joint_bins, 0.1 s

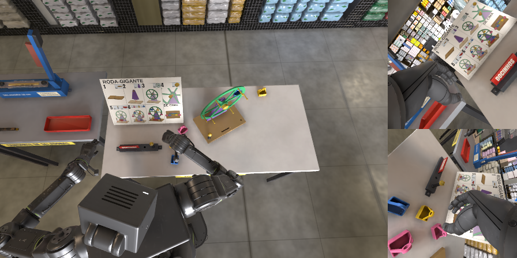R joints -6 32 -16 135 20 -81 -19, 391 -197 167, 18 -34 -92, 69 71 -13, 31, tips 12 17 104, 20 61 105, 6 61 105, -8 34 55, -18 32 50. L joints 38 62 -72 115 4 -30 56, 496 179 161, 37 -10 -93, -78 51 -36, 28, tips 13 -19 104, 20 -59 105, 5 -60 105, -8 -34 55, -18 -32 50. Torso joints 813. Base. Camera 33 -164 1228, 33 -14 -93, -38 -93 1

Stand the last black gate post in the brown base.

144 130 111 117 136 135 147 97 128 128 128 128 128 128 128 128 128 128 128 128 128 128 128 128 128 128 129 128 128 128 88 128 128 128 128 128 128 128 128 128 128 128 128 128 128 128 128 128 128 128
